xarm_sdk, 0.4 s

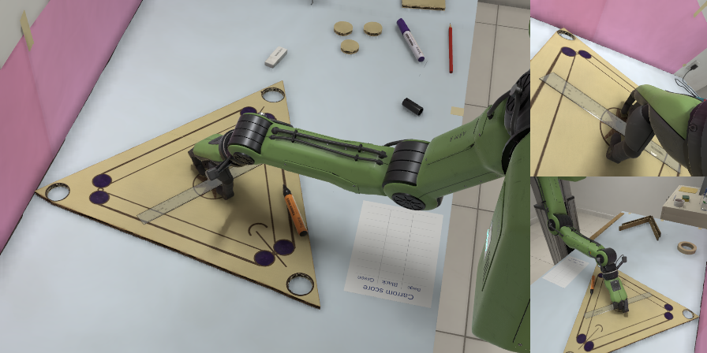R 580 -410 5, 0 1 -100, 78 -63 0, 26, tips 17 19 106, 16 77 107, 6 43 72, -10 41 63. Camera 238 646 1235, 15 -66 -74, -97 -23 1
arm.set_servo_cartesian([580.4, -410.4, 5.4, -179.7, -0.2, 50.9])
arm.set_gripper_position(230)
arm.move_thumb(16.8, 19.2, 106.4)
arm.move_index(16.3, 77.1, 107.3)
arm.move_middle(6.1, 43.3, 71.9)
arm.move_ring(-9.8, 40.6, 63.5)

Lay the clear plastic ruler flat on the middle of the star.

arm.set_servo_cartesian([579.0, -409.3, 33.5, -184.5, -2.8, 51.0])
arm.set_gripper_position(220)
arm.move_index(16.3, 75.4, 107.4)
arm.move_middle(6.1, 43.3, 73.8)
arm.move_ring(-9.8, 40.5, 64.9)
